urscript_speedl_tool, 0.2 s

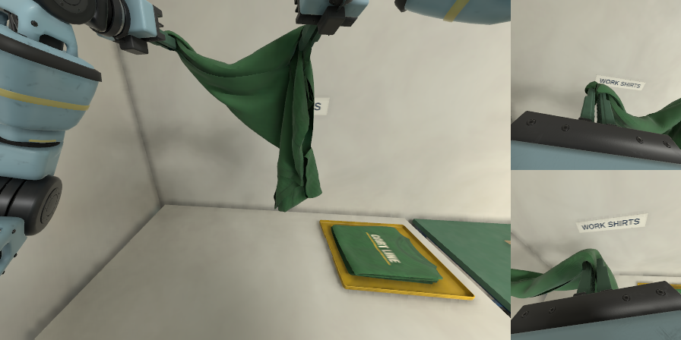R 118 -108 480, -13 42 90, 99 0 15, 6. L -207 -111 488, 26 8 96, 97 0 -26, 6. Base. Head 3 24. Camera 675, 0 41 91, 100 0 0

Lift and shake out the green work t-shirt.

speedl(in_tool([0.000, 0.000, 0.000, 0.00, 0.00, 0.00]), a=5) # right
rq_move(238) # right
speedl(in_tool([0.000, 0.000, 0.000, 0.00, 0.00, 0.00]), a=5) # left
rq_move(238) # left
set_base([0.000, 0.000, 0.00])
set_head([0.00, 0.00])
